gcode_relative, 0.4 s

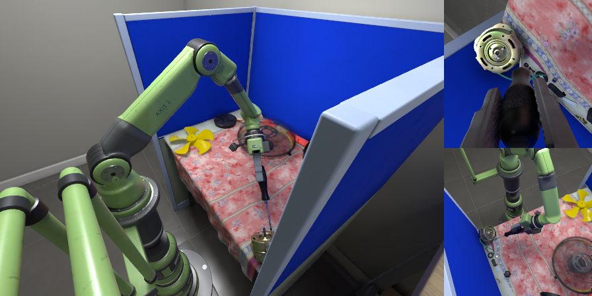R 376 -145 155, -31 -66 -69, 53 48 -70, 31. Camera 47 -410 645, 42 63 -65, 83 -56 0

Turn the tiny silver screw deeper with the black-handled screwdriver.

G91 G1 X0.5 Y-3.3 Z3.2 A19.9 B25.3 C35.8 S0.0
